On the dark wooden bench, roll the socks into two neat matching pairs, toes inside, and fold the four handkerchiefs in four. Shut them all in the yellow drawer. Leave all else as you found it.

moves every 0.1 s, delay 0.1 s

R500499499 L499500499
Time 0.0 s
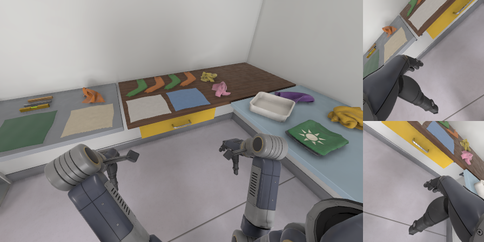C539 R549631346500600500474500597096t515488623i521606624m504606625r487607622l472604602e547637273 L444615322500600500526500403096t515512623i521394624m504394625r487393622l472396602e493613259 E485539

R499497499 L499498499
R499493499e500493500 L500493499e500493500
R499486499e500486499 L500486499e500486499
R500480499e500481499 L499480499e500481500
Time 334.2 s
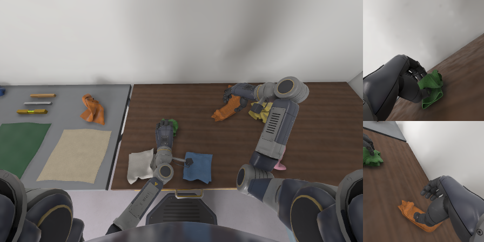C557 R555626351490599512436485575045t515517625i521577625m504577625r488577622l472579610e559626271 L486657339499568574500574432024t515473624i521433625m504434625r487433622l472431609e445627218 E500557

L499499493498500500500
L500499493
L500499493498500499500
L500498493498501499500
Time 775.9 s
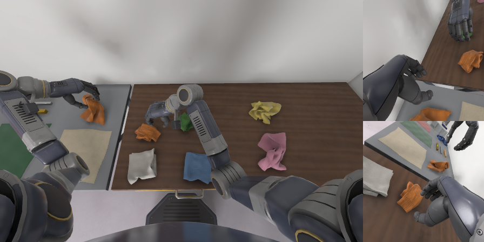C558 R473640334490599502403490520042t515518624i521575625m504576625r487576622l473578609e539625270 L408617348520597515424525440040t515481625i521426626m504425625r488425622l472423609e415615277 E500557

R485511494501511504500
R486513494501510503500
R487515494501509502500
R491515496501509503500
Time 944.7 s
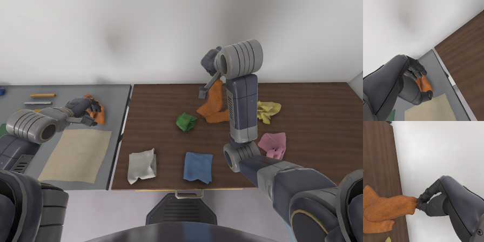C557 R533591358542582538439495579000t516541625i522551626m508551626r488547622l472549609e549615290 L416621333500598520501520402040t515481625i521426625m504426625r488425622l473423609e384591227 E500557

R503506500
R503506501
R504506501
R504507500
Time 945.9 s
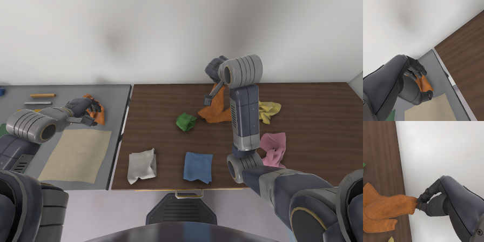C557 R539601360542583538439495579000t516541625i522551626m508551626r488547622l472549609e552621282 L416621333500598520501520402040t515481625i521426625m504426625r488425622l473423609e384591227 E500557

R512504501
R514503501
R515503500500500501500
R516503501
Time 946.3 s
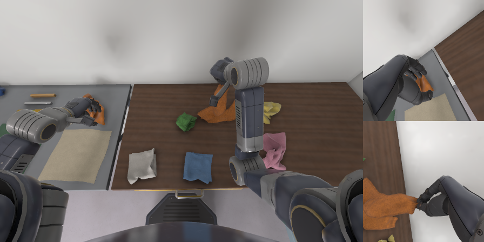C557 R544603361542583538439495579000t516541625i522551626m508551626r488547622l472549609e554622280 L416621333500598520501520402040t515481625i521426625m504426625r488425622l473423609e384591227 E500557

R516503501
R515504501
R515504501499501501500
R514505501499500501500
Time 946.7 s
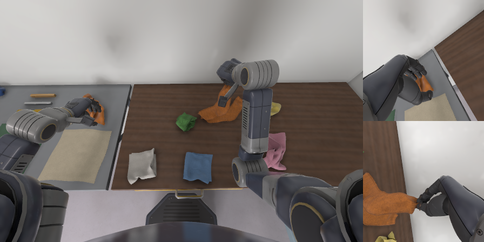C557 R551604362541583537439495579000t516541625i522551626m508551626r488547622l472549609e556622279 L416621333500598520501520402040t515481625i521426625m504426625r488425622l473423609e384591227 E500557

R513505501499499501500
R512505501499499501500
R512505501499499502500
R511505500
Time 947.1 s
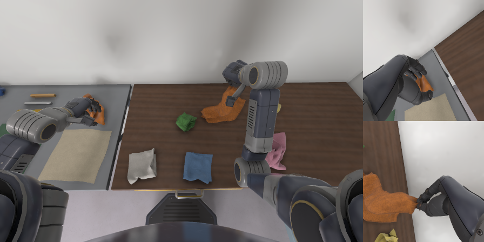C557 R556607363539585536438495578000t516541625i522551626m508551626r488547622l472549609e558623278 L416621333500598520501520402040t515481625i521426625m504426625r488425622l473423609e384591227 E500557

R510505500500499501500
R510505501499499501500
R509505501
R508505501499500501500
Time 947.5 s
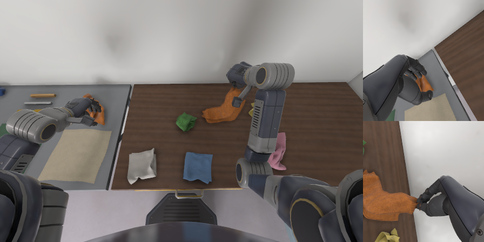C557 R560609363537586536437495578000t516541625i522551626m508551626r488547622l472549609e559623277 L416621333500598520501520402040t515481625i521426625m504426625r488425622l473423609e384591227 E500557

R508505500
R507504500500499501500
R506504500
R506503500499499501500
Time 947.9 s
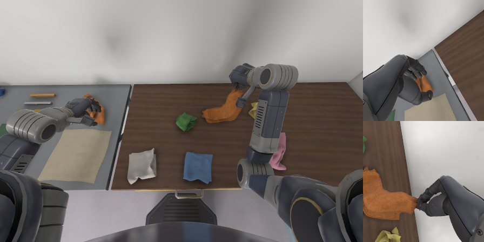C557 R562612364536586536437495577000t516541625i522551626m508551626r488547622l472549609e559623276 L416621333500598520501520402040t515481625i521426625m504426625r488425622l473423609e384591227 E500557

R506503500
R506503500
R505503500500500501500
R504503499
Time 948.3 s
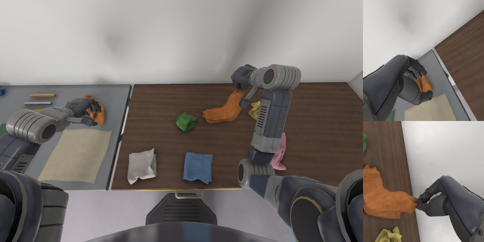C557 R565613364534587535436495577000t516541625i522551626m508551626r488547622l472549609e560623276 L416621333500598520501520402040t515481625i521426625m504426625r488425622l473423609e383591227 E500557

R504503499
R503501500500499500500
hold
R501499499500500500500
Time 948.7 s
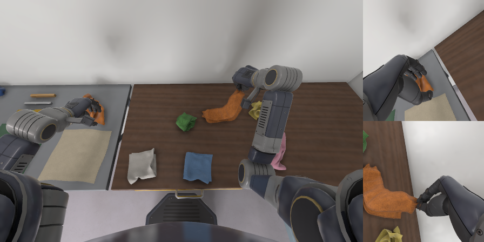C557 R565614364534587535435495576000t516541625i522551626m508551626r488547622l472549609e560624276 L416621333500598520501520402040t515481625i521426625m504426625r488425622l473423609e383591227 E500557

hold
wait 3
R502501499
R504503499499500501500
R505504499499499501500
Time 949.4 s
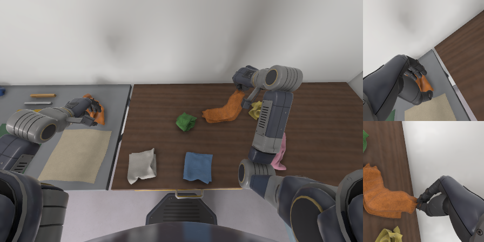C557 R566615364533588534435495576000t516541625i522551626m508551626r488547622l472549609e560624276 L416621333500598520501520402040t515481625i521426625m504426625r488425622l473423609e383591227 E500557

R504504500
R504505500
R505504500499499501500
R505504500
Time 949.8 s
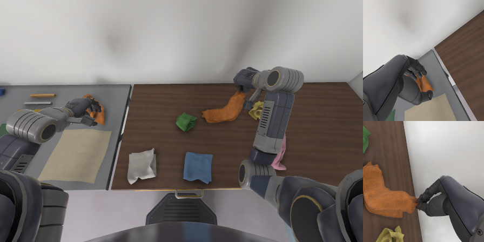C557 R568617365532588534434495575000t516541625i522551626m508551626r488547622l472549609e561624275 L416621333500598520501520402040t515481625i521426625m504426625r488425622l473423609e383591227 E500557

R505505500500499501500
R506506500500499501500
R506506500499499501500
R506506500499499501500
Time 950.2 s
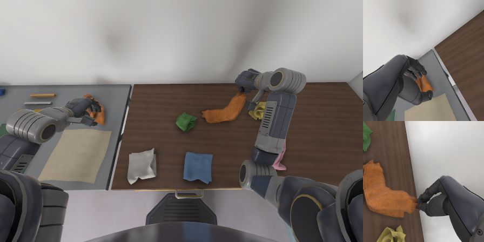C557 R570620365530589533433495574000t516541625i522551626m508551626r488547622l472549609e562624275 L416621333500598520501520402040t515481625i521426625m504426625r488425622l473423609e383591227 E500557

R506506501499498501500
R507508501
R507508502499499501500
R507508502499498501500
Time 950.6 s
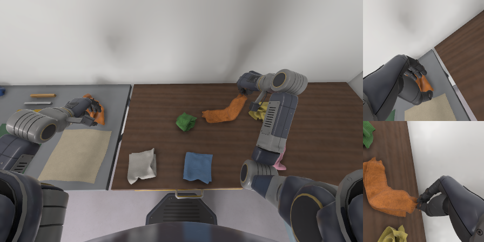C557 R572623366528590533432495573000t516541625i522551626m508551626r488547622l472549609e562624275 L416621333500598520501520402040t515481625i521426625m504426625r488425622l473423609e383591227 E500557

R507509502499498501500
R507510502499498502500
R508509503499498502500
R508510503499498501500
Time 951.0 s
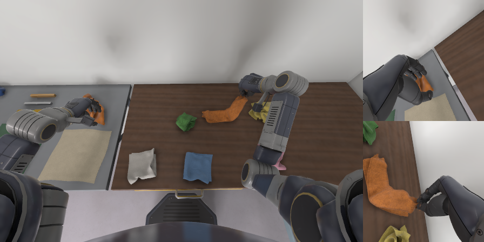C557 R575627368525591532429495571000t516541625i522551626m508551626r488547622l472549609e563623275 L416621333500598520501520402040t515481625i521426625m504426625r488425622l473423609e383591227 E500557

R507510503498498501500
R507510504498498502500
R507510505498498502500
R508511506498499502500
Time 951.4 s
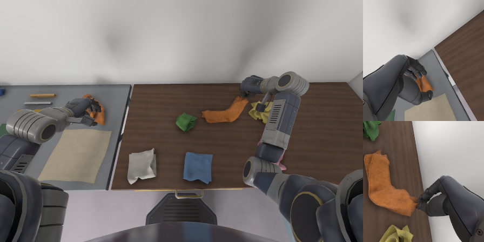C557 R578632370522593530427495568000t516541625i522551626m508551626r488547622l472549609e565622277 L416621333500598520501520402040t515481625i521426625m504426625r488425622l473423609e383591227 E500557

R507511506497499502500
R507511507497498502500
R507510507498498502500
R506511507498498502500
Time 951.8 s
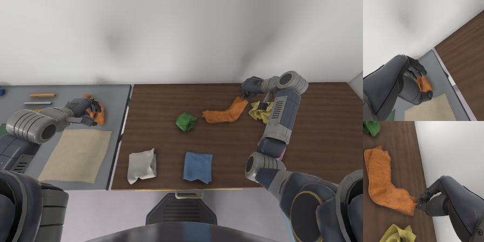C557 R581638373519595526426496567000t516541625i522551626m508551626r488547622l472549609e567620280 L416621333500598520501520402040t515481625i521426625m504426625r488425622l473423609e383591227 E500557

R506510508497498501500
R506510509497498501500
R505510508498498502500
R505510507498499502500
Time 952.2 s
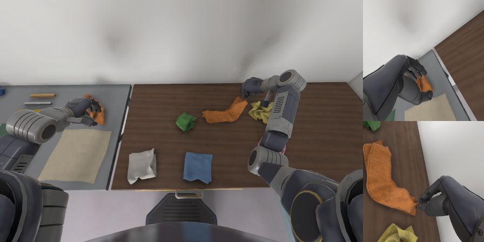C557 R583642377515596523424497565000t516541625i522551626m508551626r488547622l472549609e569617284 L416621333500598520501520402040t515481625i521426625m504426625r488425622l473423609e383591227 E500557

R505509507498499501500
R504508507498498501500
R503509506497498502500
R503508506497499502500
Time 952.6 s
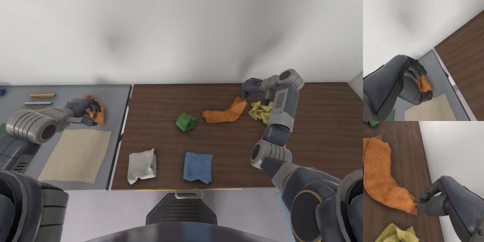C557 R585647380513597519422498563000t516541625i522551626m508551626r488547622l472549609e571613288 L416621333500598520501520402040t515481625i521426625m504426625r488425622l473423609e383591227 E500557

R503507506497499502500
R503507505497499501500
R503507504498499501500
R503507504498499501500
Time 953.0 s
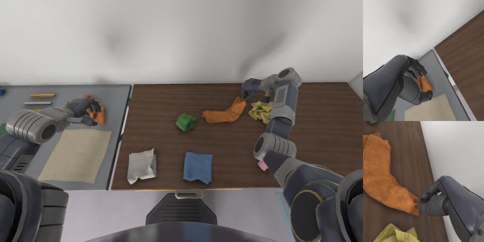C557 R586650383510598515421499562000t516541625i522551626m508551626r488547622l472549609e573609292 L416621333500598520501520402040t515481625i521426625m504426625r488425622l473423609e383591227 E500557

R502506504498499501500
R502505504498499501500
R502505503498499501500
R501504503498500501500
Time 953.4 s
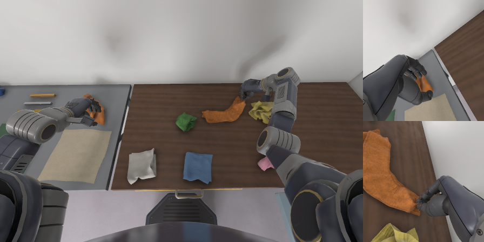C557 R587653385508599512421500561000t516541625i522551626m508551626r488547622l472549609e575605296 L416621333500598520501520402040t515481625i521426625m504426625r488425622l473423609e383591227 E500557

R501504502498500501500
R501504502499499501500
R501503503499499501500
R501503502
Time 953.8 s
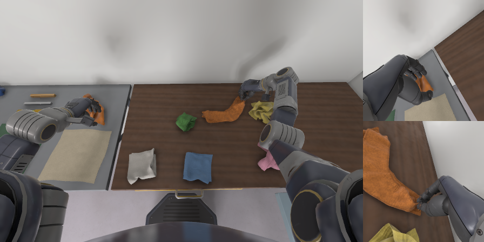C558 R587655386507599509420500560000t516541625i522551626m508551626r488547622l472549609e577601299 L416621333500598520501520402040t515481625i521426625m504426625r488425622l473423609e383591226 E500557

R501503502499499501500
hold
hold
hold
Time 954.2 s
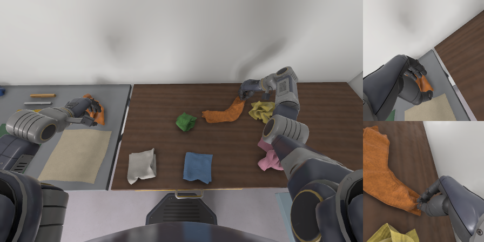C558 R587656387506600508420500559000t516541625i522551626m508551626r488547622l472549609e578598300 L416621333500598520501520402040t515481625i521426625m504426625r488425622l473423609e383591226 E500557

hold
hold
R499499498
hold
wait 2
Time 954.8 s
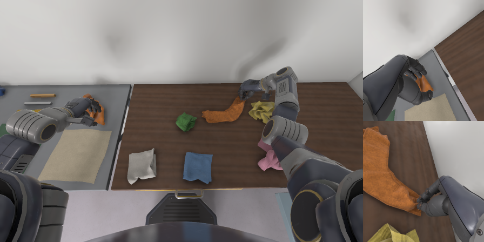C558 R587656387506600508420500559000t516541625i522551626m508551626r488547622l472549609e577599300 L416621333500598520501520402040t515481625i521426625m504426625r488425622l473423609e383591226 E500557

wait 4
R500501500499500500500
R500503501498499501500
R500504502497498502500
R500504501497499502500
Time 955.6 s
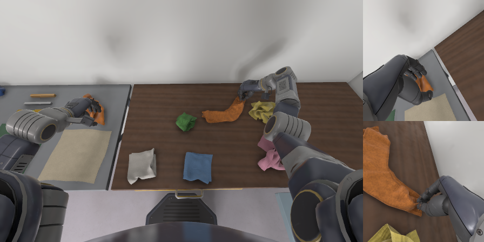C557 R587658388504600505419500558000t516541625i522551626m508551626r488547622l472549609e579593304 L416621333500598520501520402040t515481625i521426625m504426625r488425622l473423609e383591227 E500557

R499502499498499501500
hold
hold
hold
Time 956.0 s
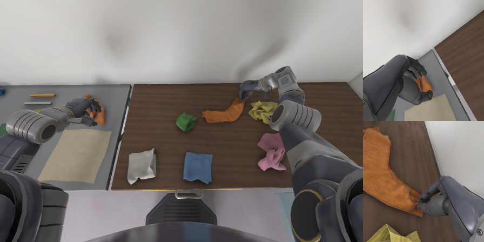C558 R587659387503600503418501558000t516541625i522551626m508551626r488547622l472549609e580588306 L416621333500598520501520402040t515481625i521426625m504426625r488425622l473423609e383591226 E500557

R499499498t504537480i497480490m497490494r500502500l500502501
Rt501516492i498496497m497501497r500508500l498510502
Rt500489499i499515500m497517500r498526502l499520501
R499499497500500501500t500478500i500520499m498517500r499528502l500521500
Rt500474501i500521499m498516500r501517499
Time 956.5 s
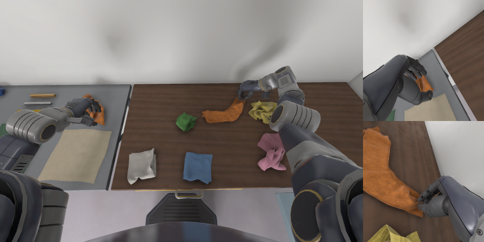C558 R586659388503600503418501558007t515538623i521560626m505561625r486564623l471564610e580588305 L416621333500598520501520402040t515481625i521426625m504426625r488425622l473423609e383591226 E500557

Rt500485500i500511499m499510499l501508499
Rt500496500i500503500m500505500l501505499
Rt500501500
hold
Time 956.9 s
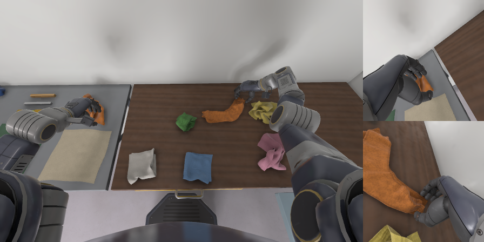C558 R586659387502600503418500558041t515519624i521575625m504574625r488575622l472576609e580588305 L416621333500598520501520402040t515481625i521426625m504426625r488425622l473423609e383591226 E500557

Ri500499500
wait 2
R500498498 L506501500500502500500t500496500i500502500r500502500l500503500
R500497498 L511501501500503500500t501487498i500506499m500503500
R499498498500499500500 L513501501499504500500t500495499i500502500m500501500r500502500
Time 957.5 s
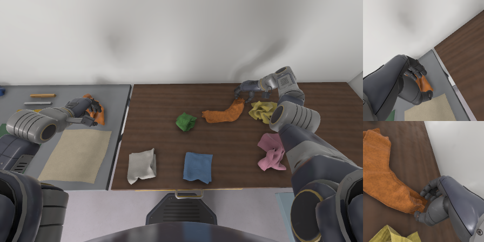C558 R586658387502600503418500558039t515520624i521574625m504574625r488575622l472577609e580589305 L418622333501598520499520402037t515479625i521427625m504426625r488426622l472424609e383591228 E500557

R499498498 L514502501499504500500t501488497i500507499m500505499
R500497499 L514502502500504501500t499506501i500499500m500501500
R500497498499500500500 L515502502500504501500
R500496498 L517503502499504500500i500496501
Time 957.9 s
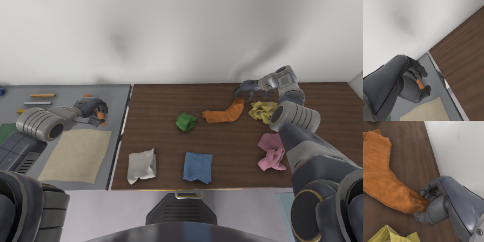C558 R586658387502600503418500557039t515520624i521574625m504574625r488575622l472577609e580587306 L424623334501598519493519402028t515473623i521431625m504429625r488427622l472426609e383592232 E500557

R500496498 L518503502499504500500
R499496498500499500500 L519503503499505500500
R499496498 L521503503499506500500
R500495498 L522504503499506500500e499500520
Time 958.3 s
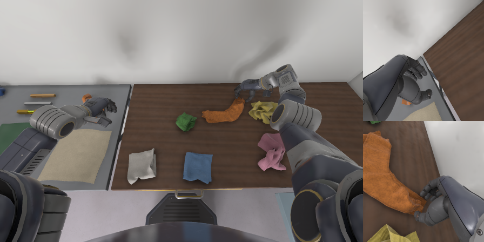C558 R586657387502600502417501556039t515520624i521574625m504574625r488575622l472577609e580587306 L432624336502599517486517402035t515478624i521428626m504429625r488428622l472426609e383594239 E500557

R500495498500500501500 L523505504499506500500
R500494498499499501500 L525505504499507501500
R500494498 L527505504499508501500
R499494498 L527505505499508500500
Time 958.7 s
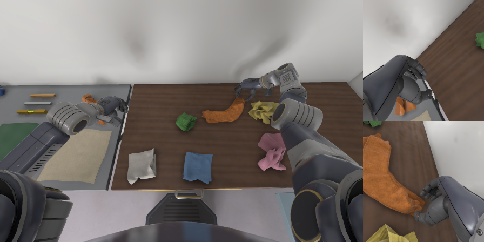C558 R586655387501600502417500556039t515520624i521574625m504574625r488575622l472577609e581585307 L443627338503599515476515404035t515478624i521428626m504429625r488428622l472426609e383594248 E500557

R499494498 L528506505499508500500
R499493498500499500500 L529506504499509500500
R500493497499499501500 L529507505499509500500e505499528
R500492498 L529507505499509500500
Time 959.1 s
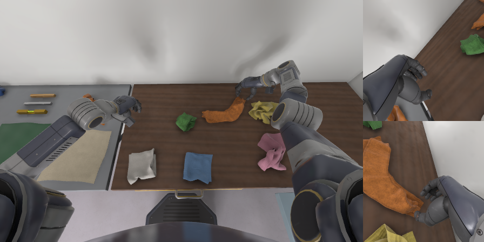C558 R586652387501600501416500555039t515520624i521574625m504574625r488575622l472577609e581585307 L455630340504599512463513408035t515478624i521428626m504428625r488428622l472426609e385595259 E500557

R499492498500499501500 L529507505498509501500
R499492498 L529507505498509501500
R499492498499499500500 L528508506499509500500
R498492495499496500500 L528508505499508500500
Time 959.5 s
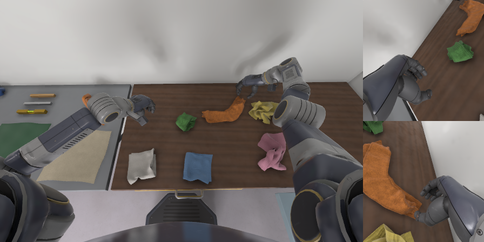C558 R586649387500600500416500554039t515520624i521574625m504574625r488575622l472577609e581583307 L468633342504600509451510414035t515478624i521428626m504428625r488428622l472426609e390595271 E500557

R497491493500493500500 L527508505499506501500
R496491492501491500500 L526508505499505501500e514500524
R495491492500491500500 L525508504499504501500e514499522
R493492490499492500500 L523508504499504501500
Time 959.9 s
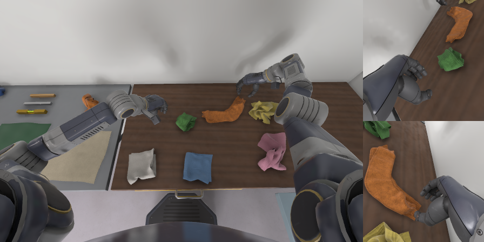C558 R585646385500600500410500544039t515520624i521574625m504574625r488575622l472577609e581581308 L480637345504600506443507418035t515478624i521428626m504428625r488428622l472426609e396595282 E500557

R492492489500492500500 L522508504499505501500
R491493487500492500500 L521508504499504500500
R491492486500493500500 L519508503499504500500
R491492485500493500500 L518507503499504501500
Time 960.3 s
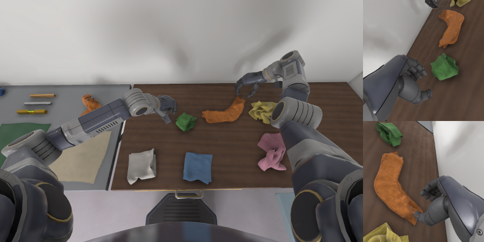C558 R582643381500600500406500533039t515520624i521574625m504574625r488575622l472577609e579589305 L489641347503600504438505422035t515478624i521428626m504428625r488428622l472426609e402596289 E500557

R492493486500494500500 L516506503499503501500
R492493487500494501500 L515506503500503501500
R492493488499494501500 L514506502500503500500
R492494489499495500500 L512506501499503500500e510497510
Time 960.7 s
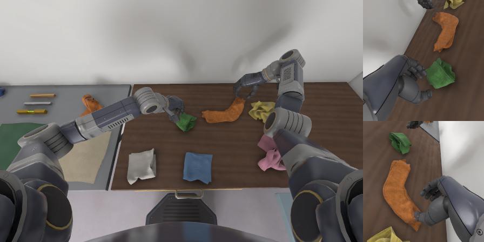C558 R578640376500600500403500524039t515520624i521574625m504574625r488575622l472577609e577594303 L497644349501600502433503426035t515478624i521428626m504428625r488428622l472426609e408596294 E500557

R492495489500496500500 L511505502499502500500
R493495489500496500500 L509504502500502501500
R494495490500496500500 L509504501500502500500
R495495491500496500500 L508504501500502500500
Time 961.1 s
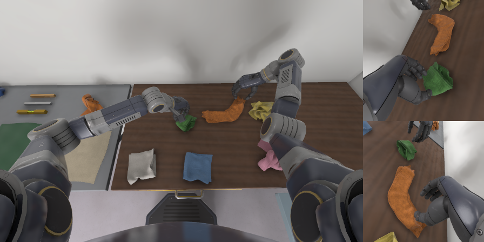C558 R575638372500600500402500517039t515520624i521574625m504574625r488575622l472577609e575598301 L501647350500600501431501428035t515478624i521428626m504428625r488428622l472426609e412595297 E500557

R495495492500497500500 L507504501500502500500
R495496492500497500500 L507503501500502501500
R495496492500497500500 L506503501
L504502500499501500500
